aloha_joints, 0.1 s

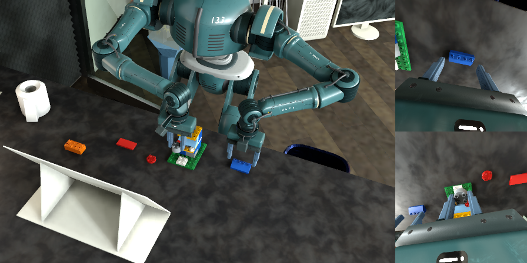R joints 85 2 -88 78 -95 91 72, 452 63 102, -1 0 -100, 5 -100 0, 30. L joints 83 65 -96 121 80 -81 -123, 375 266 50, 1 0 -100, 0 100 0, 76. Torso joints 285. Base. Camera 1390 462 1169, -67 -24 -70, -37 93 4
[1.445, 1.141, -1.678, 2.119, 1.404, -1.408, -2.145, 0.69, 1.490, 0.042, -1.531, 1.364, -1.650, 1.594, 1.265, 0.27, 0.285, 0.000, 0.000, 0.000]

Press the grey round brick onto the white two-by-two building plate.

[1.445, 1.141, -1.678, 2.119, 1.404, -1.408, -2.145, 0.69, 1.433, 0.011, -1.571, 1.339, -1.703, 1.530, 1.319, 0.00, 0.285, 0.000, 0.000, 0.000]
